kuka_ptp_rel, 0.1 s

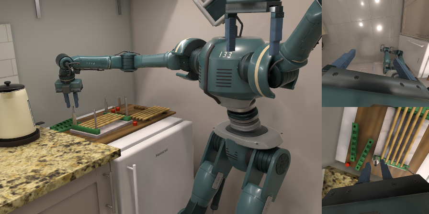R joints 78 64 -69 64 -109 104 125, 473 -558 143, -13 -17 -98, -79 61 0, 28. L joints -8 139 20 77 137 -105 6, 389 412 454, 0 0 -100, 0 -100 0, 110. Torso joints 412. Base. Camera 961 920 535, -53 -81 -27, -83 56 -4

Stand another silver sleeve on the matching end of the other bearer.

R: PTP_REL {A1 0.06, A2 2.15, A3 0.58, A4 1.49, A5 0.64, A6 0.20, A7 -0.63}
R: GRIP(30.6)
